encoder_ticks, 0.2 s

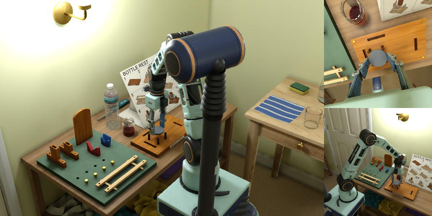R joints 31 28 -1 109 1 43 -32, 426 -241 870, 0 0 -100, 0 -100 0, 62. Torso joints 309. Base. Camera -569 975 1964, 53 -66 -53, -78 -62 0
2399,2371,2040,3287,2055,2535,1686,62,309,0,0,2048

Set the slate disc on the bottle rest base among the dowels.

2398,2370,2040,3287,2055,2535,1686,53,309,0,0,2048
